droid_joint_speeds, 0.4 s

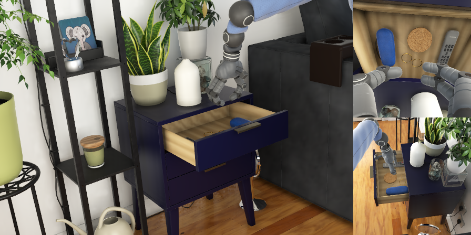R joints -20 128 21 114 -70 17 88, 672 -550 671, 17 -15 -97, 71 71 2, 40, tips 0 -32 159, 15 30 160, -15 30 160. Torso joints 184. Camera 466 1136 1225, 22 -92 -34, -98 -20 -9

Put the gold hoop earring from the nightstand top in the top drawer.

[0.18, 0.14, -0.11, 0.03, 0.06, 0.18, 0.03, 0.74, 0.000, 0.000, 0.000, 0.000, 0.000, 0.000, 0.000, 0.000, 0.000, -0.002]
